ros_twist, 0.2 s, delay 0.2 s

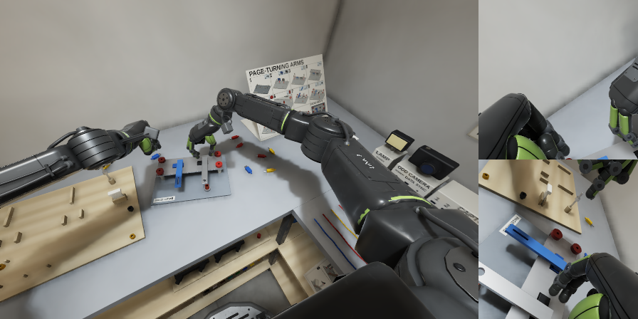R 610 -110 88, 0 0 -100, 28 96 0, 31, tips 15 24 125, 24 70 125, 6 70 125, -10 41 66, -21 39 60. L 597 27 182, 26 -30 -92, -94 15 -31, 0, tips 21 -44 81, 17 -46 124, 6 -43 74, -10 -40 67, -22 -39 60. Base. Head -23 46. Camera 99 -32 573, 64 -27 -72, -39 -92 0

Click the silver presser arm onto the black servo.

right_twist: {linear: {x: 0.000, y: 0.000, z: 0.000}, angular: {x: 0.00, y: 0.00, z: 0.00}}
right_gripper: {position: 0.031}
right_thumb: {thumb_x: 0.000, thumb_y: 0.000, thumb_z: 0.000}
right_index: {index_x: 0.000, index_y: 0.000, index_z: 0.000}
right_middle: {middle_x: 0.000, middle_y: 0.000, middle_z: 0.000}
right_ring: {ring_x: 0.000, ring_y: 0.000, ring_z: 0.000}
right_little: {little_x: 0.000, little_y: 0.000, little_z: 0.000}
left_twist: {linear: {x: 0.000, y: 0.000, z: 0.000}, angular: {x: 0.01, y: -0.02, z: 0.00}}
left_gripper: {position: 0.000}
left_thumb: {thumb_x: 0.000, thumb_y: 0.000, thumb_z: 0.000}
left_index: {index_x: 0.000, index_y: 0.000, index_z: 0.000}
left_middle: {middle_x: 0.000, middle_y: 0.000, middle_z: 0.000}
left_ring: {ring_x: 0.000, ring_y: 0.000, ring_z: 0.000}
left_little: {little_x: 0.000, little_y: 0.000, little_z: 0.000}
cmd_vel: {linear: {x: 0.000, y: 0.000}, angular: {z: 0.00}}
head: {pan: 0.00, tilt: 0.00}
